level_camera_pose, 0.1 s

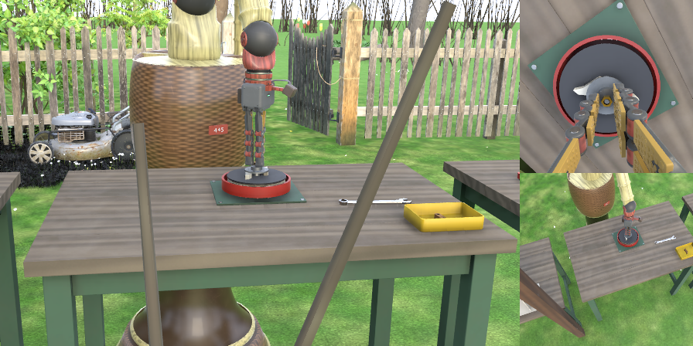R 0 364 1472, 0 100 0, -36 0 -93, 19. Base. Camera 455, 0 27 96, 100 -2 0
R500591618500600500464500407019 B500500500

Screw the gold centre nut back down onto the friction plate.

R500591618500600500513500401019
